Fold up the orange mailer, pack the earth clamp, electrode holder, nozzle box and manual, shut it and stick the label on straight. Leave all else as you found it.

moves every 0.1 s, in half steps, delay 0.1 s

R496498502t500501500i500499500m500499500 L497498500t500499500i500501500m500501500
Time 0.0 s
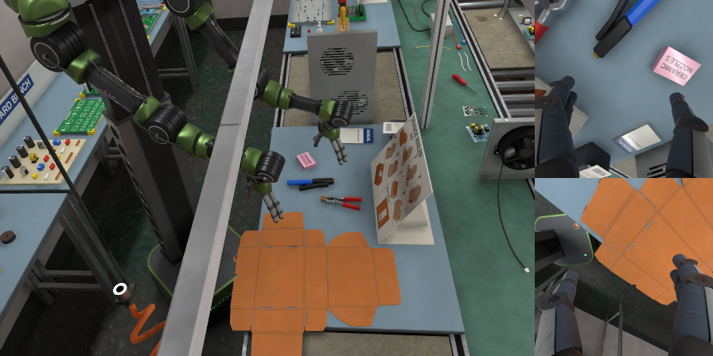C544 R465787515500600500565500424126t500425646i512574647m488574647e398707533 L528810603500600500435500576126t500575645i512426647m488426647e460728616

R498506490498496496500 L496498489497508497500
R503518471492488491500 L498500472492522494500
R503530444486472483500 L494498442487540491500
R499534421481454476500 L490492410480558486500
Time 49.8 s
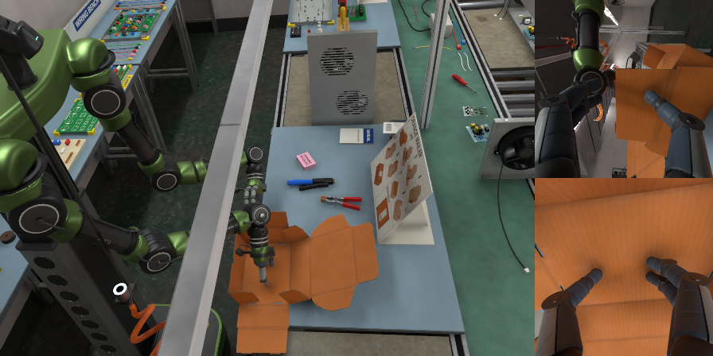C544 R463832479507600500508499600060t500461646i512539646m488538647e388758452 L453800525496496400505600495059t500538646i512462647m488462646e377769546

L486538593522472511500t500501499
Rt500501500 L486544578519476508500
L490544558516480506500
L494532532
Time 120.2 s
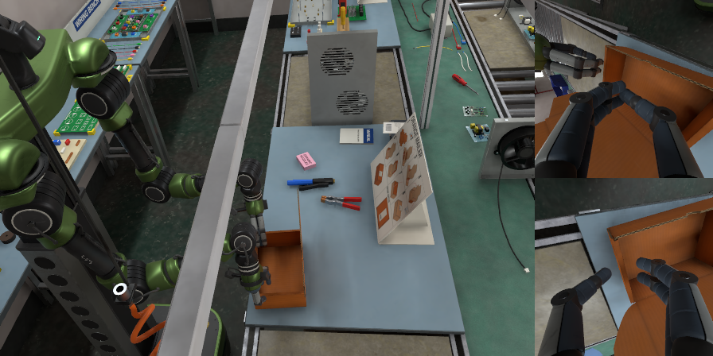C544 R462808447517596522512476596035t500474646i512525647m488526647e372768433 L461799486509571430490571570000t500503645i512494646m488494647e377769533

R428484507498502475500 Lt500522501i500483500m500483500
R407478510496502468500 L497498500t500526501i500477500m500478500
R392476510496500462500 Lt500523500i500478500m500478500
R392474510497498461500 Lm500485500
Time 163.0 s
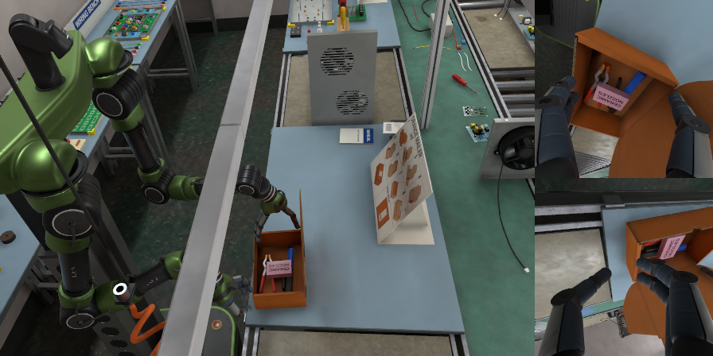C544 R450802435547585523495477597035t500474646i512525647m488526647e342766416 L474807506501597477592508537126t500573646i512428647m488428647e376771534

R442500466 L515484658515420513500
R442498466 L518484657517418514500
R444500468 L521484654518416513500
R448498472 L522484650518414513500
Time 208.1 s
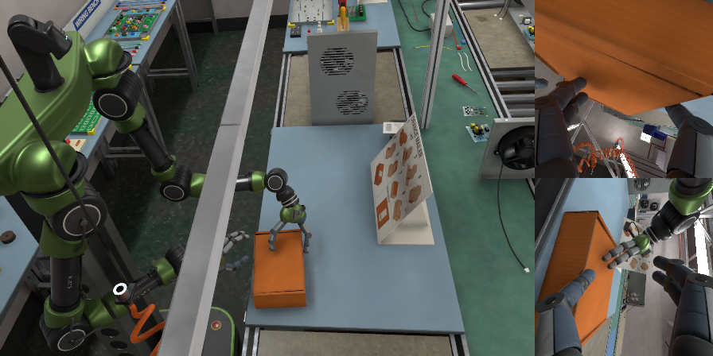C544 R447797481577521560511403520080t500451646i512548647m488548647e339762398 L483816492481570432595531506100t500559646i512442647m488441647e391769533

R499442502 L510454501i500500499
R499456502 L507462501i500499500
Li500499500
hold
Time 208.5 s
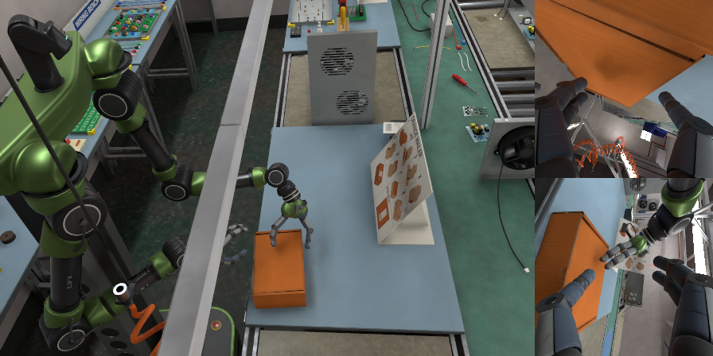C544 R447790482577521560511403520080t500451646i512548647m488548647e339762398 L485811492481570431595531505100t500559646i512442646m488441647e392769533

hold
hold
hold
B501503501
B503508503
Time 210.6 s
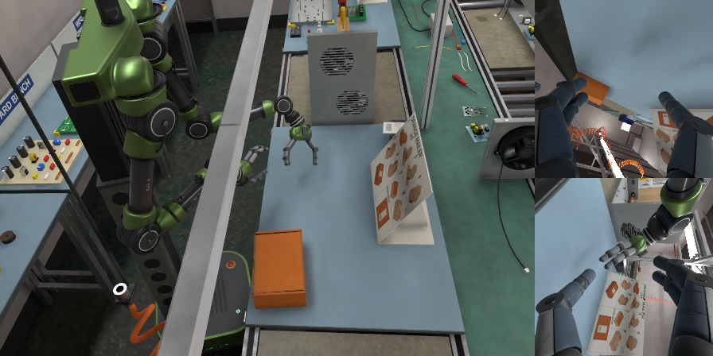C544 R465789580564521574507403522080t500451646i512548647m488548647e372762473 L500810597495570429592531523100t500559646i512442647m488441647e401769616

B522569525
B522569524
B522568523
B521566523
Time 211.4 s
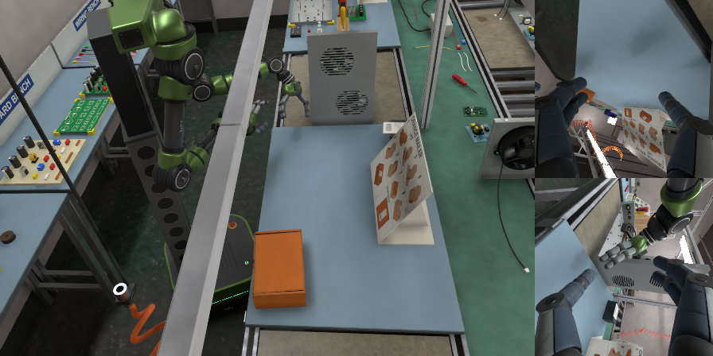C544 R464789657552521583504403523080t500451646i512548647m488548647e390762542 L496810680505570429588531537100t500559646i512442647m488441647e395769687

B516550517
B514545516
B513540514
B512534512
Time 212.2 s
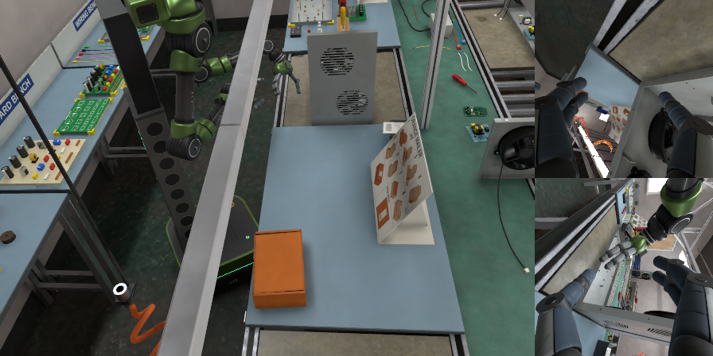C544 R460789696546521586502403523080t500451646i512548647m488548647e394762574 L490810721511570429585531543100t500559646i512442647m488441647e389769719

hold
hold
hold
hold
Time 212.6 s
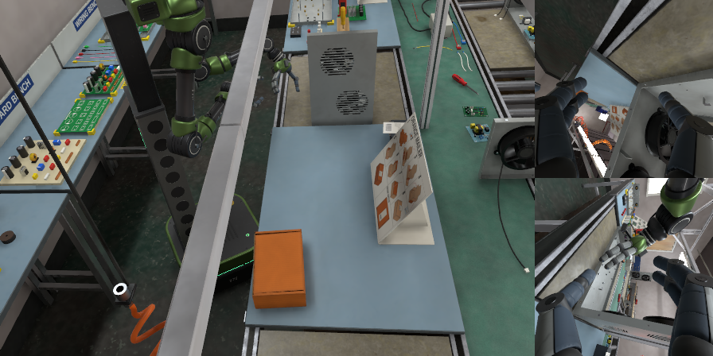C544 R460789698546521586502403523080t500451646i512548647m488548647e394762577 L490810723511570430585531544100t500559646i512442647m488441647e389769722

hold
hold
hold
hold
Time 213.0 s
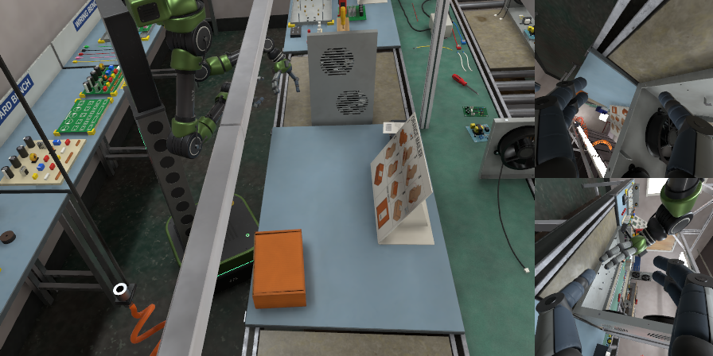C544 R460789698546521586502403523080t500451646i512548647m488548647e394762577 L490810723511570429585531544100t500559646i512442647m488441647e389769722

hold
R516504487499508502500t500501500i500498500m500499500 Lt500499500i500502500
R539508476499516504500t500509500i500490500m500491500 Lt500490500i500510500m500509500
R569516459498528506500t500511500i500488500m500489500 Lt500488500i500512500m500511500
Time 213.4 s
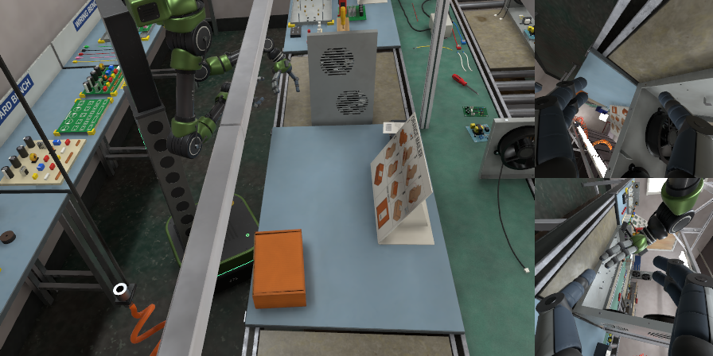C544 R462790696548522585504403523076t500453646i512546647m488546647e393762578 L490810723511570430585531544096t500557646i512444647m488443647e389769722

R592522447496538507500t500511500i500488500m500489500 Lt500489500i500512500m500511500
R610526436496546507500t500511500i500488500m500488500 Lt500489500i500512500m500511500
R619530431496550507500t500512500i500488500m500488500 Lt500488500i500512500m500511500
R625532428496550507500t500512500i500488500m500488500 Lt500488500i500512500m500511500
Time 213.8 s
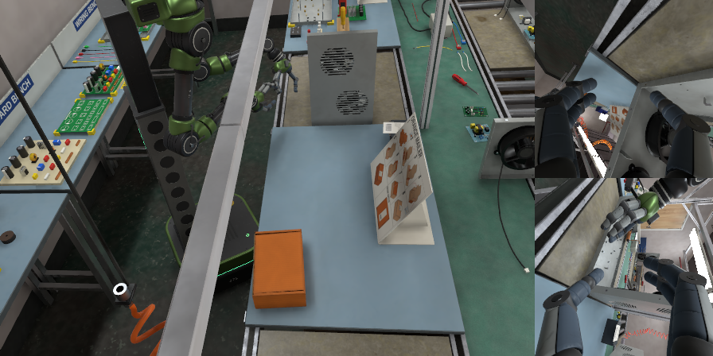C544 R479794687565526572513404523048t500467646i512531647m488532647e389764585 L490810723511570429585531544067t500542646i512459647m488457647e389769722

R626532429496550505500t500512500i500489500m500488500 Lt500488500i500512500m500512500
R628532427496552505500t500508498i500494499m500493499 Lt500488500i500512500m500512500
R629532432496552505500t500504500i500497500m500497500 Lt500488500i500512500m500512500
R631532436496550505500t500507498i500495499m500495499 Lt500488500i500512500m500513500
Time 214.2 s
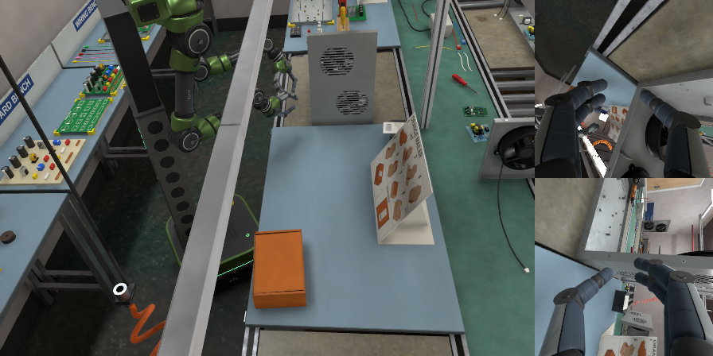C544 R501800675581529551522404520027t500478645i512522646m488522647e392767596 L490810723511570430585531544039t500528646i512473647m488470647e389769722

R634532438497550503500t500514495i500489497m500489497 Lt500494500i500505500m500512500
R636532442499546504500t500503499i500498499m500497499 Lt500495500i500505500m500506500
R639532445499544504500t500496502i500502501m500501501 Lt500497499m500502499
R639530448500542506500t500492503m500505502 Lt500492497i500506498m500504498
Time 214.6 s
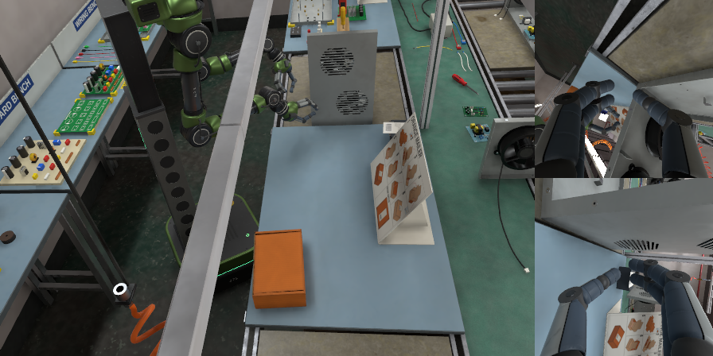C544 R523805665591531528529405514016t500484644i512517645m488517645e403771607 L490810723511570430585531544023t500520646i512480647m488480647e389769722

R639530451502540507500 Lt500498499i500501499m500503499
R639530451503538508500 Lt500501500i500501500m500502500
R641530452503536508500
R642528453503536508500 Lt500502501
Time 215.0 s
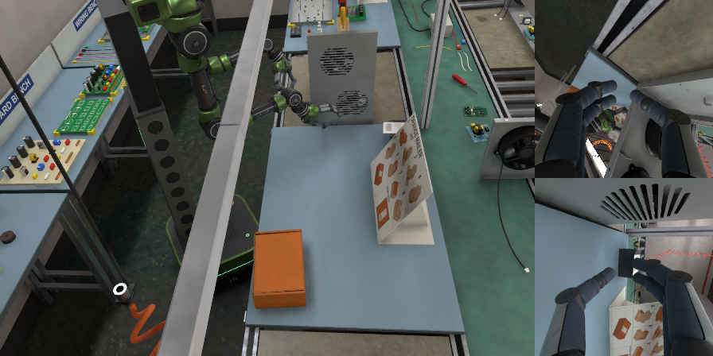C544 R547811657593535508534406505024t500479645i512520647m488520647e422771617 L490810723511570430585531544019t500518645i512482646m488482646e389769722

R641526455503534508500
R640524459502534510500
R633522464502534510500
R613518473503530508500
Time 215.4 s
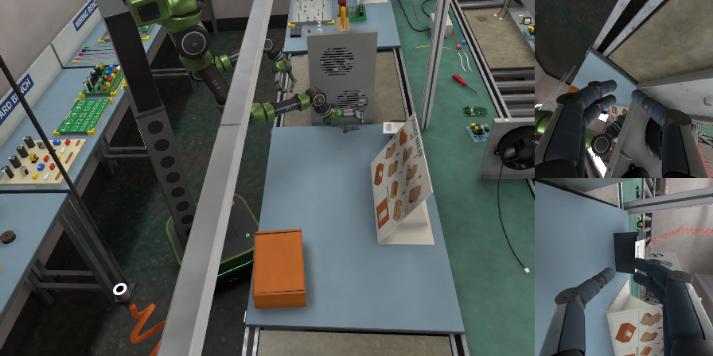C544 R567815650592538493538408498024t500479645i512520647m488520647e439767623 L490810723511570430585531544020t500519645i512482646m488482646e389769722

R588514480502524507500
R553508487
R524502494500508503500
hold
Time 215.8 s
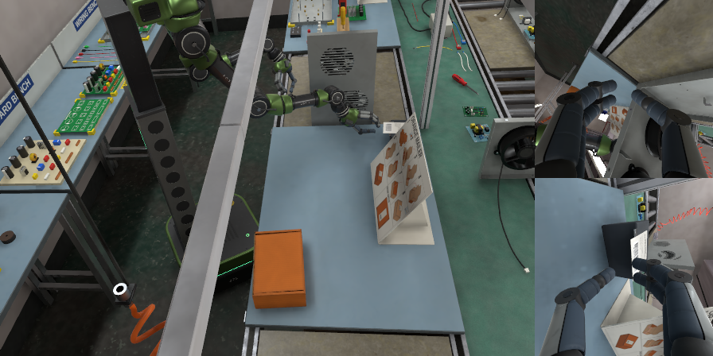C544 R581818647589542482541409492024t500479645i512520647m488520647e459758629 L490810723511570430585531544020t500519645i512482646m488482646e388769722

hold
hold
hold
hold
hold
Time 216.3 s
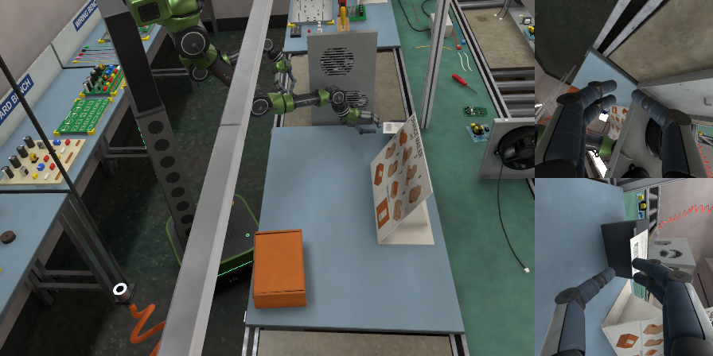C544 R582818647589542481541409491024t500479645i512520647m488520647e459758629 L490810723511570430585531544020t500519645i512482646m488482646e388769722

R497496500
hold
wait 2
R513498498
R528498495500498500500
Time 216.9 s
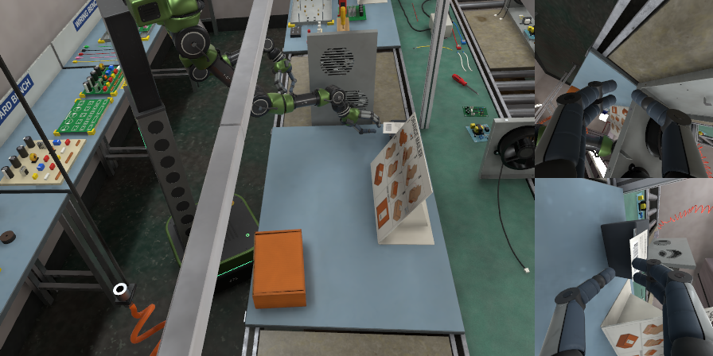C544 R582818647589542481541409491024t500479645i512520647m488520647e460758629 L490810723511570430585531544020t500519645i512482646m488482646e388769722

R541496493
R546496492
R545496491
R540498490
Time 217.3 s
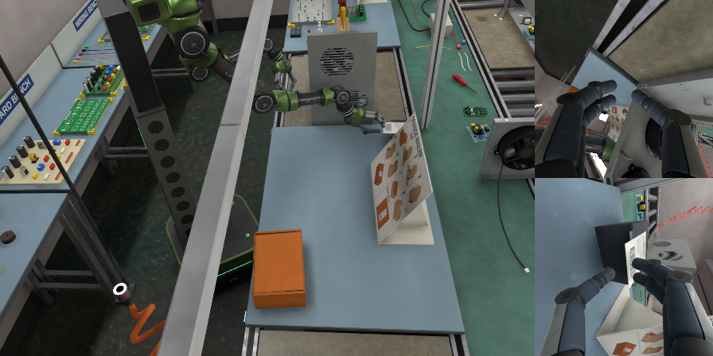C544 R588818646589542482541409492024t500479645i512520647m488520647e468752630 L490810723511570430585531544020t500519645i512482646m488482646e388769722

R528496492
hold
hold
hold
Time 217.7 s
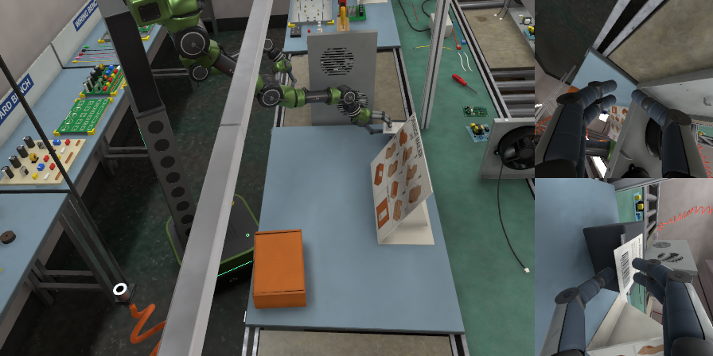C544 R593818645589542482541409492024t500479645i512520647m488520647e472749631 L490810723511570430585531544020t500519645i512482646m488482646e388769722

R497498500
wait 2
Rt500505500i500495500m500495500
hold
Ri500495500m500494500
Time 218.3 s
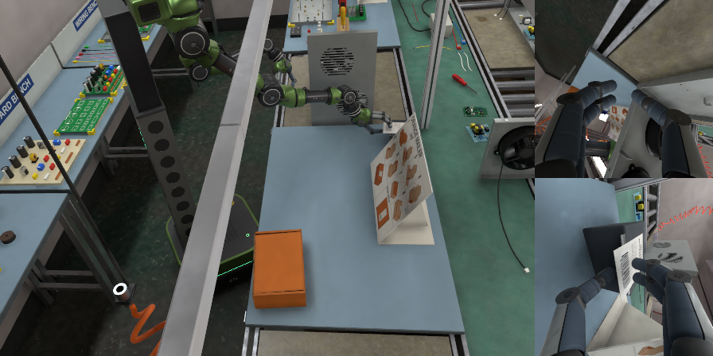C544 R593818645589542482541409492020t500481645i512518647m488518647e472749631 L490810723511570430585531544020t500519645i512482646m488482646e388769722

Rt500505500i500495500m500494500
Rt500505500i500495500m500494500
Ri500495500m500494500
Rt500505500i500495500m500494500
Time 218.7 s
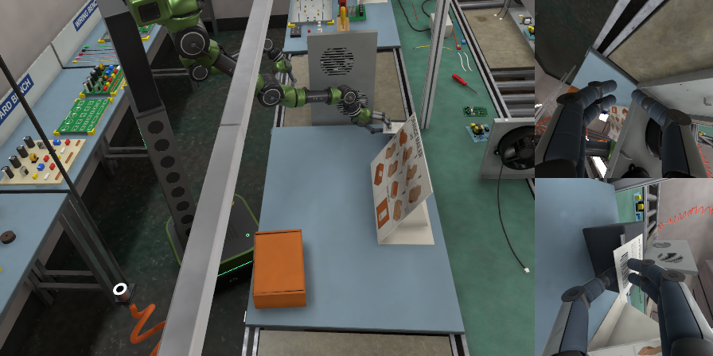C544 R593818645589542482541409492008t500487645i512512647m488512647e472749631 L490810723511570430585531544020t500519645i512482646m488482646e388769722

Rt500505500i500495500m500494500
Rt500505500i500495500m500499499
Rt500505500i500497500m500500499
Rt500504498i500496498m500494497
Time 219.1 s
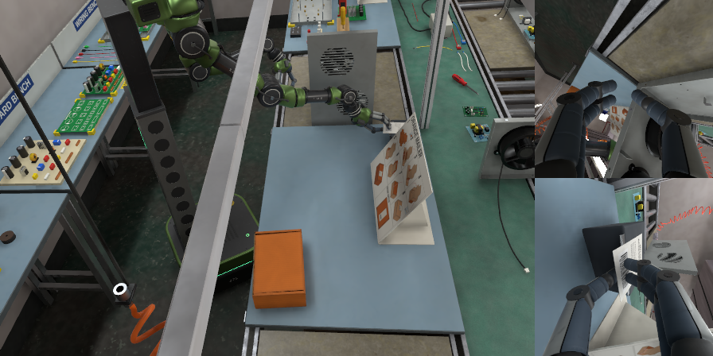C544 R593818645589542482541409492000t500491646i512509648m488509647e472749631 L490810723511570430585531544020t500519645i512482646m488482646e388769722

Rt500508496i500492496m500490496
Rt500511493i500489494m500487495
hold
hold
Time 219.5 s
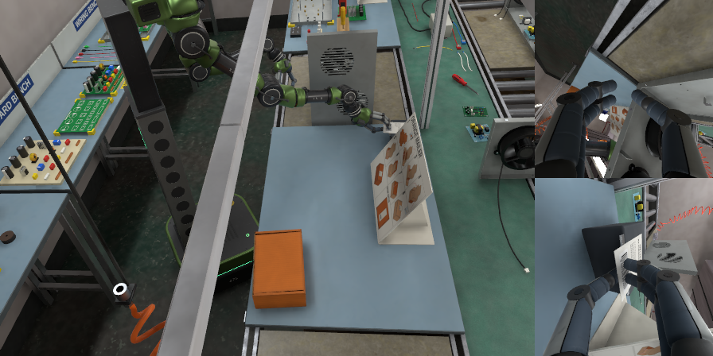C544 R593817645589542482541409492000t500493644i512507646m488507646e472749631 L490810723511570430585531544020t500519645i512482646m488482646e388769722

Rt500510495i500490496
R494498500
R490488499 L498496499
R483474501 L498494499
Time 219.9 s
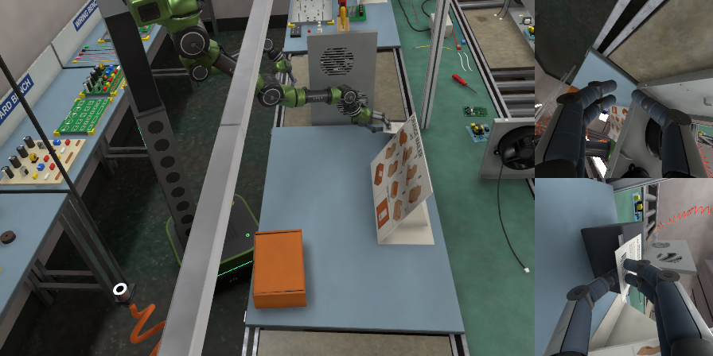C544 R593817645589542482541409492000t500493644i512507646m488507646e472749630 L490810723511570430585531544020t500519645i512482646m488482646e388769722

R476466503 L497492500
R466458506 L497492500
R465456507 L496490502
R462460507 L497490500
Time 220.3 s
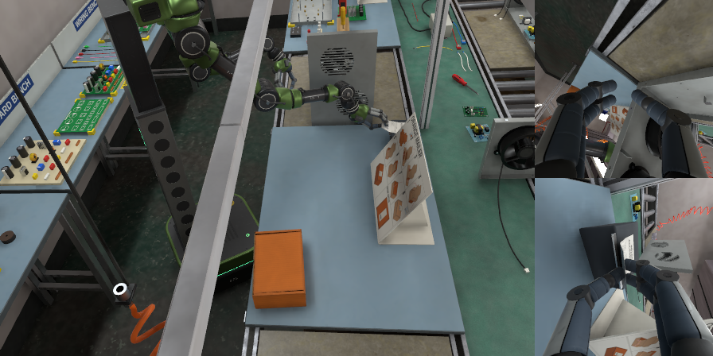C544 R589811645589542482542409492000t500494644i512507646m488506646e466754629 L490809723511570430585531544020t500519645i512482646m488482646e388769722

R462464507 L500488500
R461466506 L500488500
R459468507 L498488499
R455468506 L497488500
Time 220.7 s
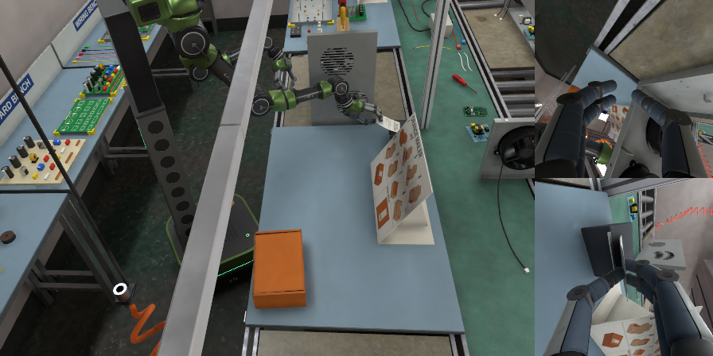C544 R583806647589542482542409492000t500494644i512507646m488506646e459758628 L490807723511570430585531544020t500519645i512482646m488482646e389769722

R449466504500498500500 L496486499
R440460499500498503500 L497484500
R423448492499496504500 L498484499
R403438488499496504500 L498484499
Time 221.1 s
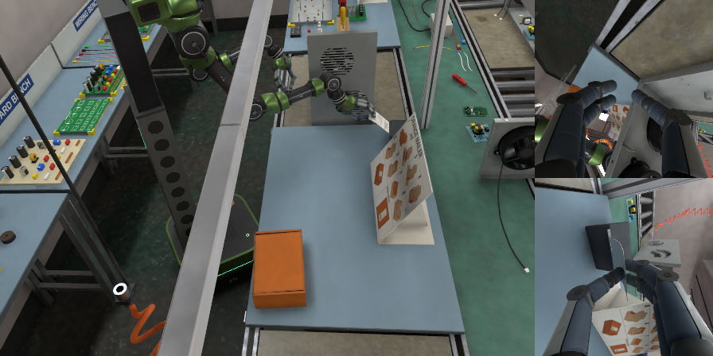C544 R576801647588543483543410492000t500494644i512507646m488506646e453761627 L490805723511570430585531544020t500519645i512482646m488482646e389769722

R381430488499496504500 L498484499
R369428493497496503500 L497486500
R360434504 L497486500
R356442514t500509496i500490495m500490496 L497488500
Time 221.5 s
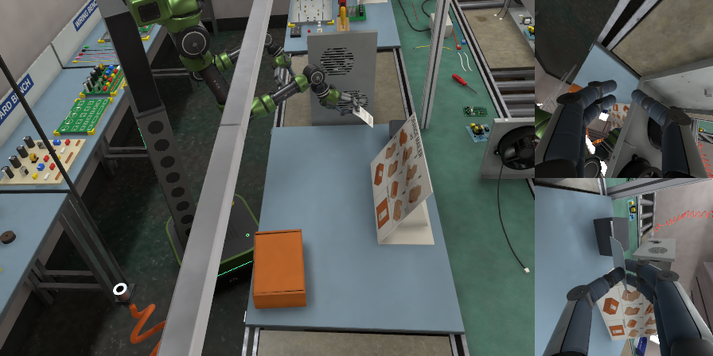C544 R554789646588545485545411494000t500494644i512507646m488506646e435768622 L490803723511570429585531544020t500519645i512482646m488482646e389769722

R355454526 L500488500
R355466537 L500488500
R359478545501504496500 L498490499
R367486552502506494500 L498490499
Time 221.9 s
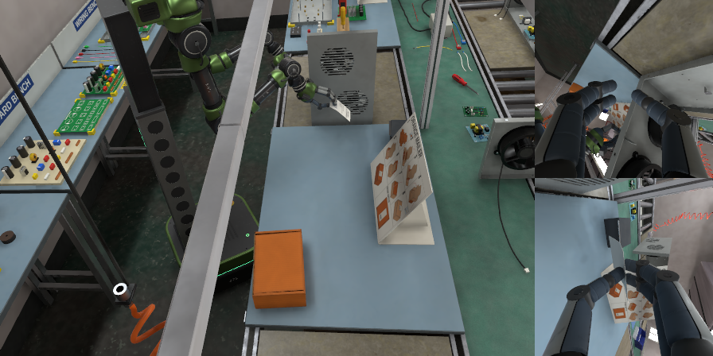C544 R531782651588545485545411494000t500494644i512506646m488506647e420771617 L490801723511570430585531544020t500519645i512482646m488482646e389769723

R388494549502506494500 L498492499
R412496541502506494500 L498492499
R447500526
R472500511
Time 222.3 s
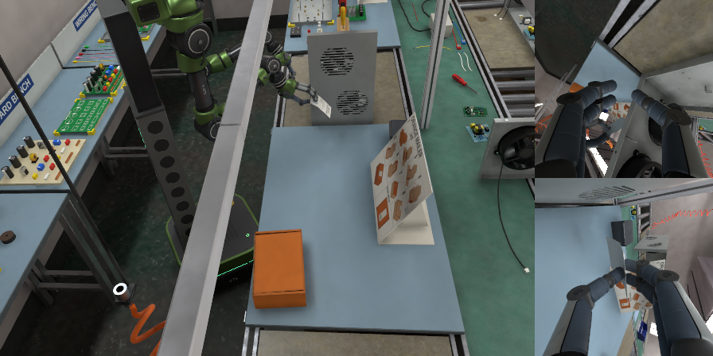C544 R515782658589542482542409492000t500494644i512506646m488506647e413771613 L490800723511570429585531544020t500519645i512482646m488482646e390769723

hold
hold
hold
hold
